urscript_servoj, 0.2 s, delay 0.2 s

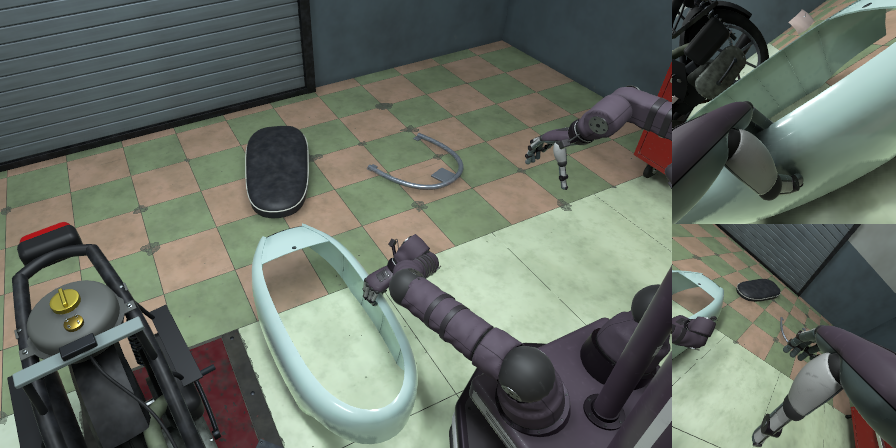R joints -31 -12 -15 104 146 -57 -161, 469 -179 742, 0 0 -100, 100 0 0, 114, tips 15 -24 137, 21 109 141, 4 109 141, -13 110 136, -28 111 118. L joints 18 85 34 74 -108 88 154, 703 223 192, 10 10 -99, 1 -100 -10, 15, tips 15 -10 140, 20 -42 139, 4 -38 137, -13 -42 137, -28 -55 120. Torso joints 33. Camera -346 783 1610, 69 -28 -67, -42 -91 -4
servoj([-0.5334, -0.2011, -0.2598, 1.8223, 2.5525, -0.9957, -2.8026]) # right
rq_move(0) # right
set_thumb([0.015, -0.024, 0.137]) # right
set_index([0.021, 0.109, 0.141]) # right
set_middle([0.004, 0.109, 0.141]) # right
set_ring([-0.013, 0.110, 0.136]) # right
set_little([-0.028, 0.111, 0.118]) # right
servoj([0.3189, 1.4782, 0.5953, 1.2945, -1.8877, 1.5409, 2.6922]) # left
rq_move(222) # left
set_thumb([0.015, -0.010, 0.140]) # left
set_index([0.020, -0.042, 0.139]) # left
set_middle([0.004, -0.038, 0.137]) # left
set_ring([-0.013, -0.042, 0.137]) # left
set_little([-0.028, -0.055, 0.120]) # left
set_torso([0.033])

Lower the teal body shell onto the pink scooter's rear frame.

servoj([-0.5334, -0.2026, -0.2596, 1.8230, 2.5520, -0.9961, -2.8025]) # right
servoj([0.2824, 1.4798, 0.5619, 1.2785, -1.8882, 1.6006, 2.6720]) # left
rq_move(253) # left
set_thumb([0.017, -0.042, 0.133]) # left
set_index([0.019, -0.032, 0.134]) # left
set_ring([-0.012, -0.042, 0.136]) # left
set_little([-0.027, -0.056, 0.120]) # left
